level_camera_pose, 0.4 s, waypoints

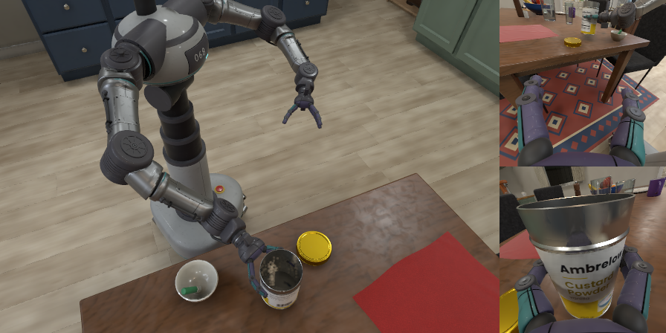R 45 650 283, 69 15 -71, -72 9 -69, 70, tips 0 -41 96, 8 40 97, -8 40 97. L 139 667 747, -14 25 -96, -99 0 14, 83, tips 0 50 96, 8 -49 97, -8 -50 97. Camera 743, -1 75 66, 100 2 0
R511663321569515429428509431070t500500500i500500500m500500500 L535667437486525404401500514083t500500500i500500500m500500500

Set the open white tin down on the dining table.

R512667320569513429428501431055t500546488i500458492m500459492 Lt500501500
